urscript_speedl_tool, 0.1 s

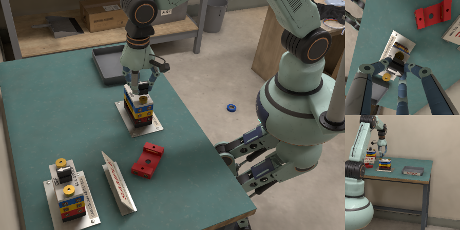R -46 654 815, 0 100 0, -91 0 -41, 16, tips 0 -35 150, 6 4 146, -6 4 146. Camera 796, 6 68 74, 100 -9 0

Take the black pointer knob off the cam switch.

speedl(in_tool([0.220, 0.000, 0.003, 0.00, 0.00, 0.00]), a=5)
rq_move(253)
set_thumb([0.000, 0.000, 0.000])
set_index([0.000, 0.000, 0.000])
set_middle([0.000, 0.000, 0.000])
